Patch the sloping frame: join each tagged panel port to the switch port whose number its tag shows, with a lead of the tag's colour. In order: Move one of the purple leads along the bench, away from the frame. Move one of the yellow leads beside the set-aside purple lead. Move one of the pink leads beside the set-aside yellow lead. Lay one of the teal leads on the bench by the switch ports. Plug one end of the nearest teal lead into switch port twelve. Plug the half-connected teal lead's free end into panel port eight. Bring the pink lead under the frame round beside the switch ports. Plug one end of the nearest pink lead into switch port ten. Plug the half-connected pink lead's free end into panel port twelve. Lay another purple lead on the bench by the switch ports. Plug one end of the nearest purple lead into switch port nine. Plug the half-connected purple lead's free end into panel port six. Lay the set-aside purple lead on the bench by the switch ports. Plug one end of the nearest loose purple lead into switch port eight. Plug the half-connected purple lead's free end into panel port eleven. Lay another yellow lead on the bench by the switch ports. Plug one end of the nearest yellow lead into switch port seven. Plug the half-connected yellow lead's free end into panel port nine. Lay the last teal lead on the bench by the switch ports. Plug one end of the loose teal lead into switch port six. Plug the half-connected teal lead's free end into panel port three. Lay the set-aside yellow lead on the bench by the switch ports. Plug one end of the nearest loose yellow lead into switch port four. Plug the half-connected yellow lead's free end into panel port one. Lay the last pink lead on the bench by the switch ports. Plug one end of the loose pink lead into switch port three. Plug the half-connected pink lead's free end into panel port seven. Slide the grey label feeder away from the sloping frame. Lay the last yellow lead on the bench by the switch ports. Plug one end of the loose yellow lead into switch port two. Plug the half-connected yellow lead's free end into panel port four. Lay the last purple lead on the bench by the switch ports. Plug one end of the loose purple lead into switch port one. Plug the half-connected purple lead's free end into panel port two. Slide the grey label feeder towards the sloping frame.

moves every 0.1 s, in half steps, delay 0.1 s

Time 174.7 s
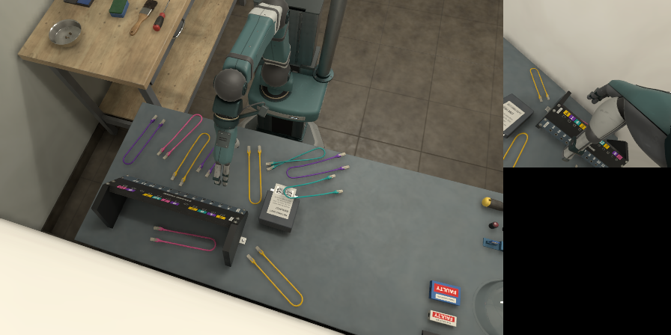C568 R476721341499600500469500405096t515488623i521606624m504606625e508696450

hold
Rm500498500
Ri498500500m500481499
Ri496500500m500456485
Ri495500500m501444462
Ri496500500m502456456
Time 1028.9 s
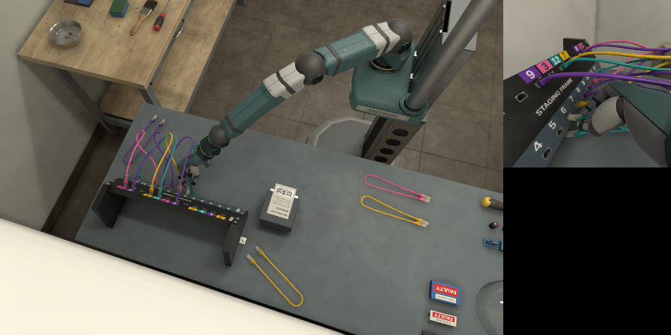C568 R430795352491578438404509525000t514536624i518558625m506545563e536721419

hold
hold
R497502499
R496502500
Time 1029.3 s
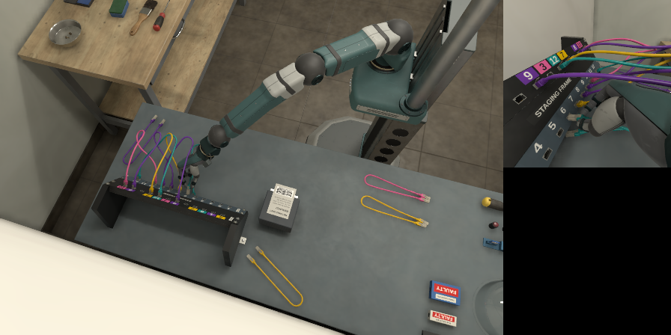C568 R430795352491577437404511527001t514536624i518558625m506545563e535721419

hold
R496504502
hold
hold
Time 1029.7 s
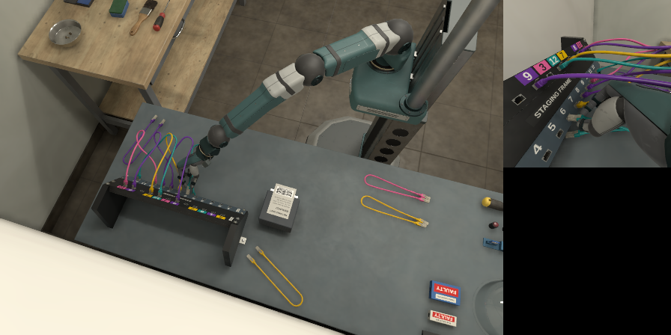C568 R429795352491577437404511527001t514535624i518557625m506545563e535722419

hold
hold
R499504503
hold
R499506503
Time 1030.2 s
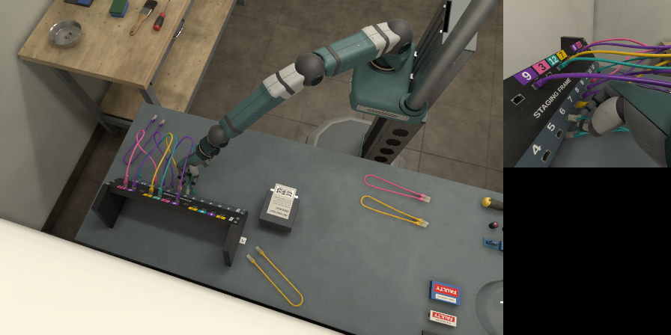C568 R429796353491577437404510527001t514535624i518556625m506545563e535722419

hold
hold
hold
hold
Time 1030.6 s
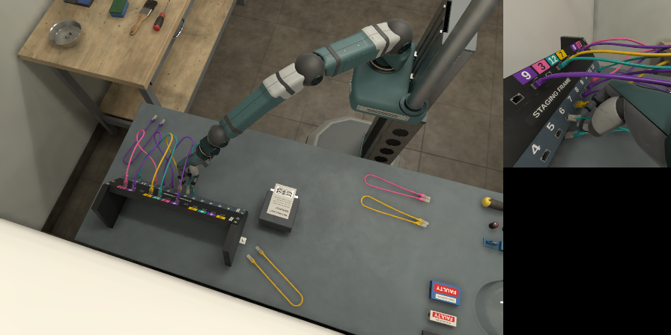C568 R429796353491577437404510527001t514535624i518556625m506545563e535722419

R498504501500502496500
R497504499498504492500
R497506499498506492500
R500506500497506493500
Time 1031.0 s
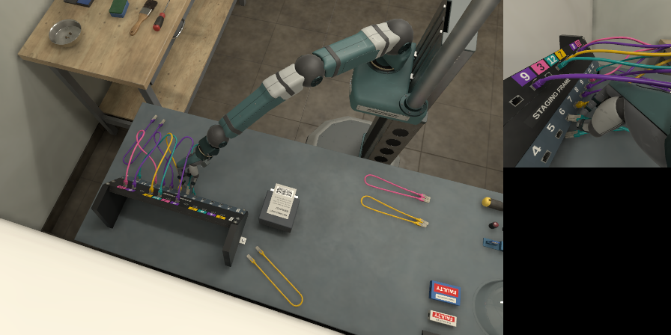C568 R429796352492577437405513528001t514535624i518556625m506545563e535723419

R500506500497504495500
R497506499499504494500
hold
hold
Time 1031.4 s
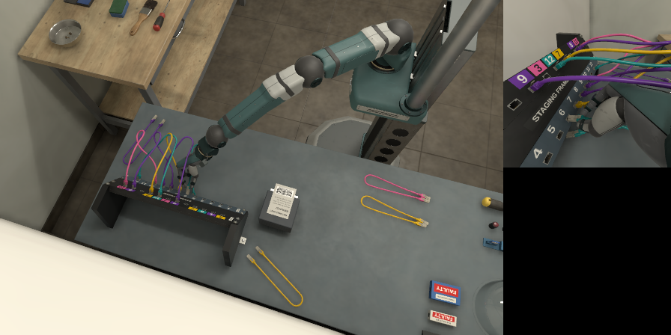C568 R429796352493577436406516530001t514534624i518556625m506545563e535725419

R500508500
hold
hold
hold
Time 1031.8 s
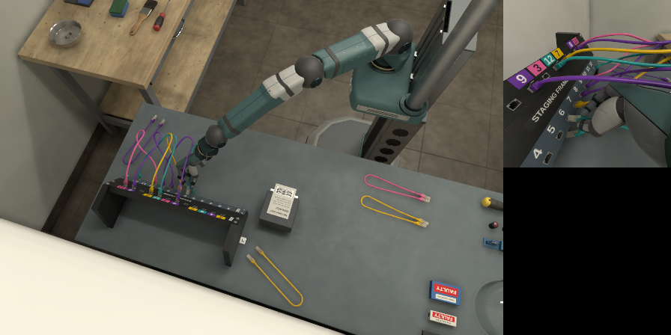C568 R429796352493577436406516530001t513534624i518556625m506545563e535725419

R496504497503502488500
R496504497506502480500
R499504498506502484500e501606497
R502506499503500492500e503592501
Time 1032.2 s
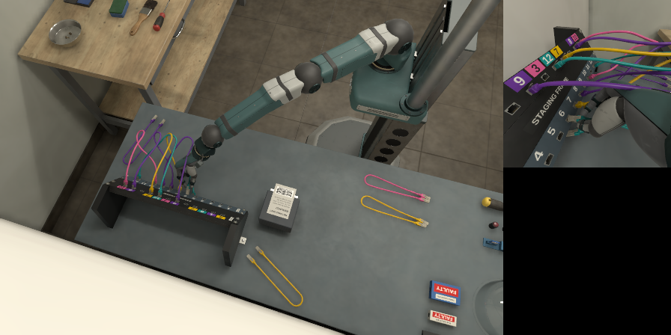C568 R429795352498579439408523532001t513534624i518555624m506545563e535733418

hold
Re502524499
hold
hold
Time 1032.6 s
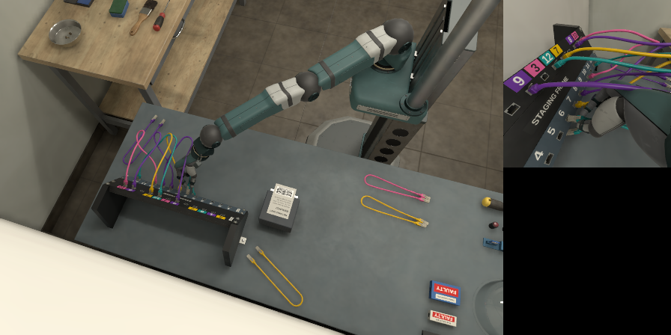C568 R429795352499580439408523532001t513534624i518555624m506545563e535745419

hold
R498502501501498502500
R506498508501498506500
R519494517498496510500
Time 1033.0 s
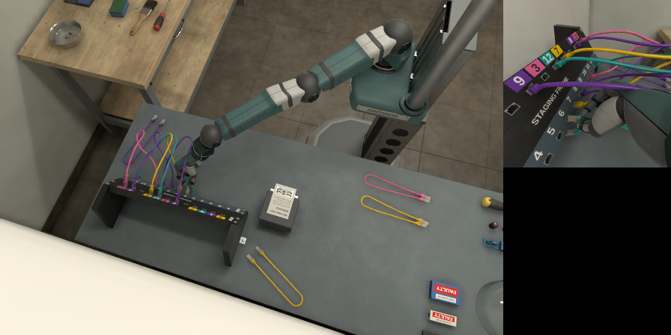C568 R429795353499580440408522531001t513534624i518555624m506545563e535747419

R531492523495496518500
R544500528488500526500
R566514528480502534500
R588522532475502541500
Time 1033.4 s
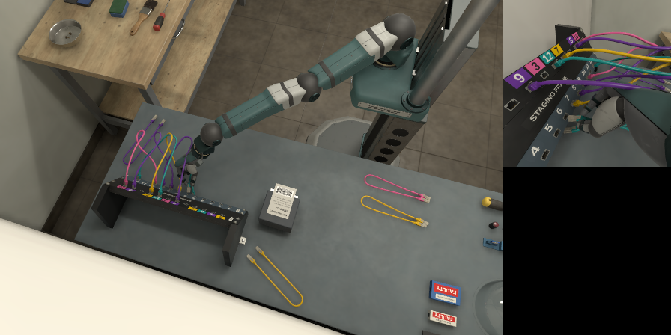C568 R429795354500581441407522530001t513534624i518555625m506545563e536747420

R613532538468504548500
R638542539463504553500
R660552540458502557500
R683558537456502561500
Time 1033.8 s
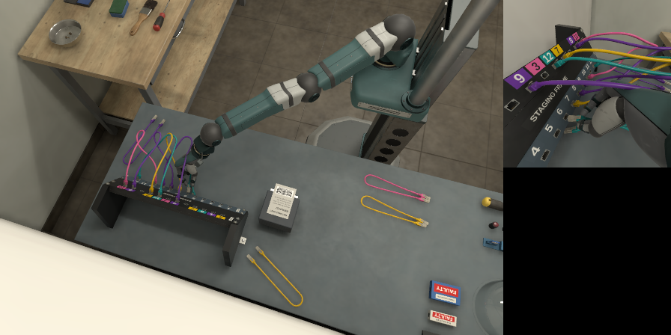C568 R429795354500581441407522530001t513534624i518555625m506545563e536747420

R707566535454500562500
R729572531
R752578527451498561500
R766586525449496561500
R776598523
R780610523
R782620522
R782626522
hold
hold
hold
R500500500500500500500
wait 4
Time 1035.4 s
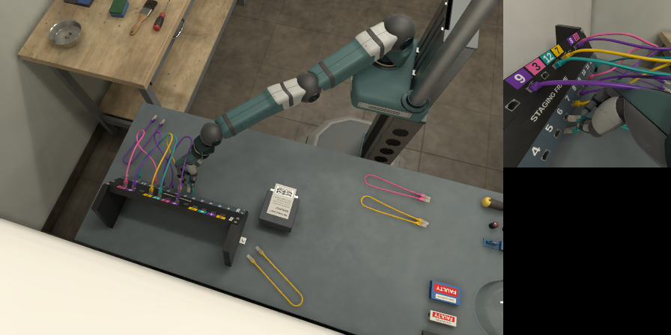C568 R429795354500581441407522530001t513534624i518556625m506545563e536747420

hold
hold
R498500501
R496500502502500499500
R496500502e492448497
